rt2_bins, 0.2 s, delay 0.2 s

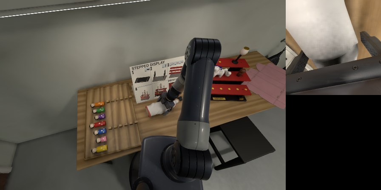R 422 61 31, -15 31 -94, -90 -43 0, 110. Base. Head 6 57. Camera 11 161 825, 54 6 -84, 10 -99 0

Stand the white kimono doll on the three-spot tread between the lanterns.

0 128 128 128 128 129 128 137 128 128 128 128 128
